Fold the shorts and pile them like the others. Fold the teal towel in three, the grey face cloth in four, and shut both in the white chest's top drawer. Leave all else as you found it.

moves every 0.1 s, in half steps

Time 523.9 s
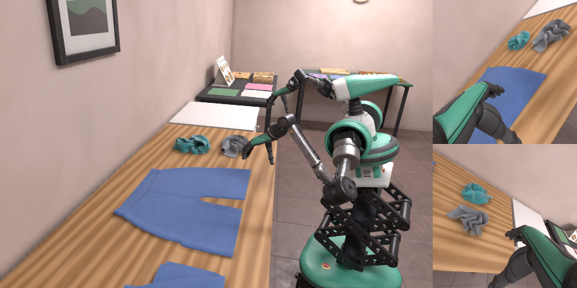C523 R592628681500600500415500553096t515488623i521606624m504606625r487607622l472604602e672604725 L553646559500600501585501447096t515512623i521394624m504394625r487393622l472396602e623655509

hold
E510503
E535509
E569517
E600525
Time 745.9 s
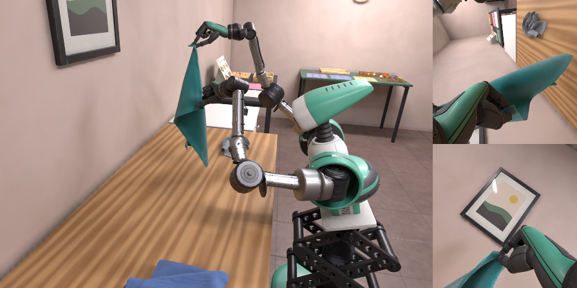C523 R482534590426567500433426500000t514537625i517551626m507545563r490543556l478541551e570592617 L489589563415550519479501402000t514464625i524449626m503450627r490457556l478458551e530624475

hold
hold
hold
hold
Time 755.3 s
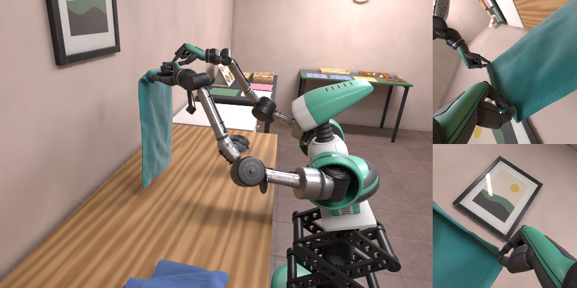C523 R459556601419558500442419501000t514538625i517551626m507545563r490543556l478541551e564611623 L447559541402500520480500402000t514464625i524450626m509448627r490457556l478458551e530619475

R453510510501500514500 L453514508502500508500
R453514510499500515500 L453514510502500510500
R457516511499500515500 L459514509502500508500
R471520508499500515500 L471518506501500506500
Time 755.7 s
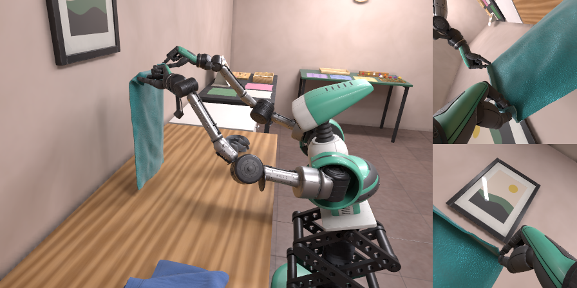C523 R448559603413549500451413500000t514538625i517551626m507545563r490543556l478541551e562614620 L437562543402493521479500402000t514464625i524450626m509449627r490457556l478458551e530619480

R485524505500502510500 L484522501
R497534503500502502500 L496532501499500496500
R504540499501500494500 L504538499497500488500e500518482
R510540498499500488500 L512540497497500484500
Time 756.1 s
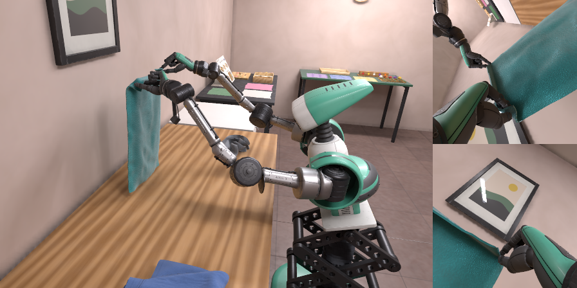C523 R446564604412547501453411500000t514538625i517551626m507545563r490543556l478541551e561620622 L434567543402494521479500402000t514464625i524450626m509448627r490457556l478458551e530622479

R516534497499500486500 L517534494498500482500
R529524494501500485500 L531524491498500482500
R543520491501500485500e517508529 L543516489496500482500
R551516489501500485500 L551514489496500482500
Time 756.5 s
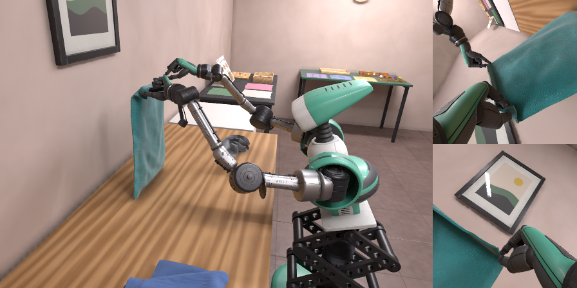C523 R451572602417555501445417501000t514538625i517551626m507545563r490543556l478541551e563623626 L440574542402508521479500402000t514464625i524450626m509448627r490457556l478458551e530625474

R553516489499500486500 L553514489496500482500
R549520489499500486500 L548518487496500482500
R543524491499500486500 L543522489496500482500
R539528492501498487500 L537526490497500484500
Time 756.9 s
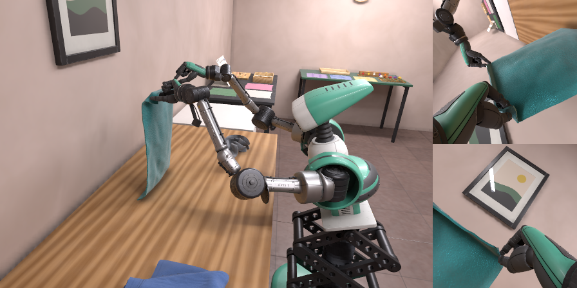C523 R461576600422563501437422501000t514538625i517551626m507545563r490543556l478541551e566625631 L450579540404520520479500402000t514464625i524450626m509448627r490457556l478458551e530627468

R538530494502498489500 L535528492497500484500
R536534494500500490500 L535530492497500484500
R535534492499500488500 L535534492499500484500
R533536493499500488500 L535536490499498484500
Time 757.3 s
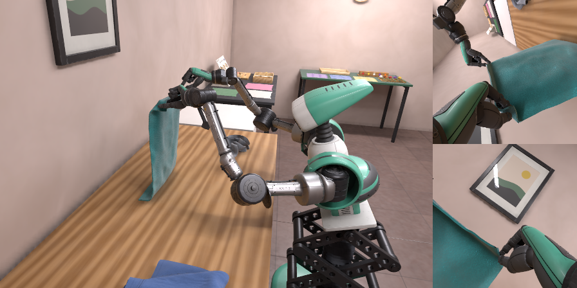C523 R468583599427568500432427501000t514538625i517551626m507545563r490543556l478541551e568628635 L457586539407530520479500402000t514464625i524450626m509448627r490457556l478458551e531630464

R533538493501500487500 L535536490497500484500
R533540493502500489500 L533536493497500484500
R535540492500500490500 L533536493497500484500
R535538492500500490500e519510521 L533538493497500484500
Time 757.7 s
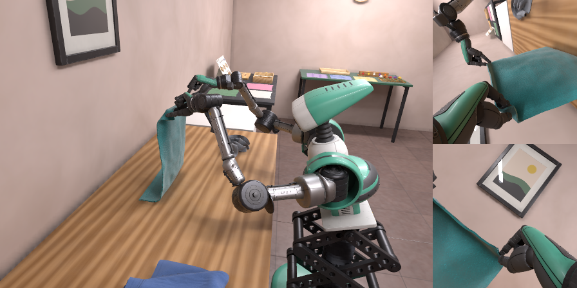C523 R475592597432573501427432501000t514538625i517551626m507545563r490543556l478541551e571632639 L464594537411541519480500402000t514464625i524450626m509448627r490457556l478458551e532634460

R533536493499500488500 L535534492497500484500
R535534492499500488500 L535534492497500484500
R535536492500500490500 L535534490497500486500
R535536492502500489500 L533534493497500486500
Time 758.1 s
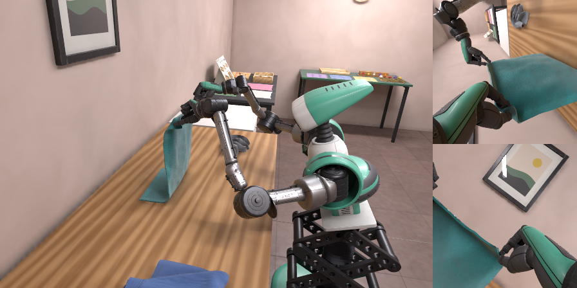C523 R482599596437578500422437501000t514538625i517551626m507545563r490543556l478541551e575634642 L471601536415550518479500402000t514464625i524450626m509448627r490457556l478458551e533637457

R535534492502500489500 L533534493497500486500e509510477
R535534492500500490500 L535532492499500488500
R535534492500500492500 L535534490497500488500
R535534492500500492500 L535534492497500486500
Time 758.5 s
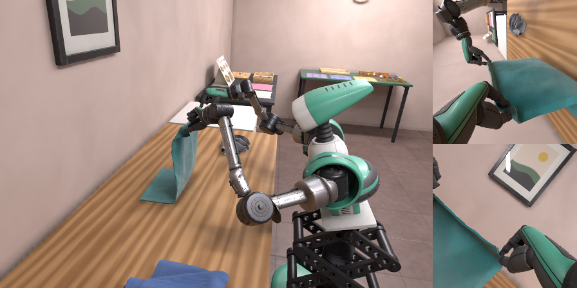C523 R489607594442582501418442501000t514538625i517551626m507545563r490543556l478541551e578637645 L478609534420557517479500402000t514464625i524450626m509448627r490457556l478458551e535640452

R536534494500500490500 L533532493497500486500
R535534492500500490500 L533532493497500488500
R533532493500500490500 L535532492497500488500
R533532493500500492500 L533532491497500488500
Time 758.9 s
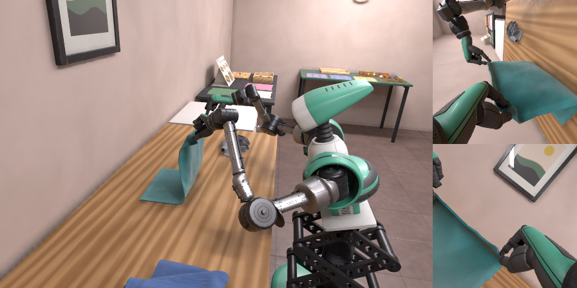C523 R496614592447585500415447501000t514538625i517551626m507545563r490543556l478541551e581639647 L485616533425564516479500402000t514464625i524450626m509448627r490457556l478458551e537642449

R533532493500498492500 L533532493497500488500
R533534493500498490500 L531532493497500488500
R531532493500500490500 L533532493497500488500
R531532493500500490500 L531530493497500488500
